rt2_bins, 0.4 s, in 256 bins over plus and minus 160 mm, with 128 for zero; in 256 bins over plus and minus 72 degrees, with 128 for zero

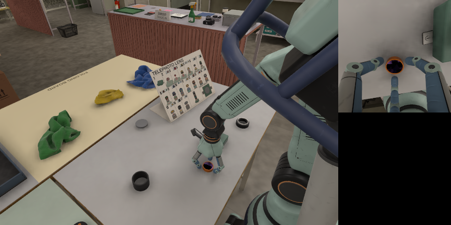R 242 6 23, 0 0 -100, -69 -72 0, 55, tips 0 -36 147, 31 18 147, -31 18 147. Base. Camera 38 500 701, 49 -62 -62, -80 -60 -4

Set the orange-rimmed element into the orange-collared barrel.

0 129 128 126 128 128 128 170 128 133 128 123 126 128 132 125 128 128 128 128
